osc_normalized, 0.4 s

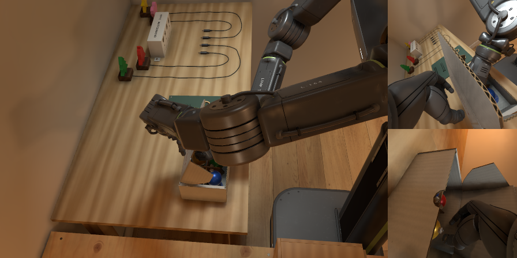R 484 31 79, 60 -40 -70, 59 80 5, 12, tips 12 22 104, 13 57 105, 5 37 62, -8 34 55, -18 33 50. L 518 88 187, -12 25 -96, -6 96 26, 25, tips 12 -13 104, 12 -66 105, 5 -37 62, -8 -34 56, -18 -33 50. Base. Camera 344 646 983, 15 -61 -78, -99 -12 -10

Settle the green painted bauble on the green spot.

[-0.135, 0.116, 0.137, 0.096, 0.201, 0.200, 0.70, 0.000, 0.000, 0.000, 0.000, 0.000, 0.000, 0.000, 0.000, 0.000, 0.000, 0.000, 0.000, 0.000, 0.000, 0.000, 0.000, 0.000, 0.000, 0.000, 0.000, 0.000, 0.37, 0.000, 0.000, 0.000, 0.000, 0.000, 0.000, 0.000, 0.000, 0.000, 0.000, 0.000, 0.000, 0.000, 0.000, 0.000, 0.000, 0.000, 0.000]
